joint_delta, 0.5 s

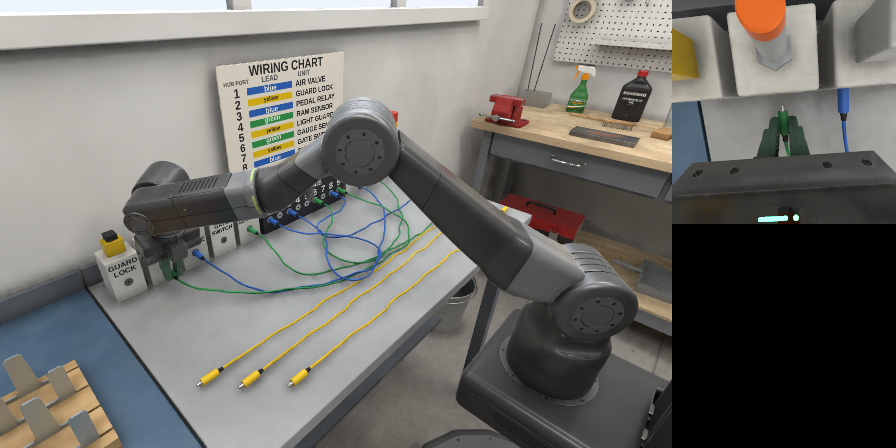R joints -39 64 39 -10 65 42, 712 392 47, 26 0 -97, 0 -100 0, 11. Torso joints 420. Base. Camera 16 627 556, 59 -63 -51, -72 -69 1

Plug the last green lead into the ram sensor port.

R511528442505529483489 B500500500
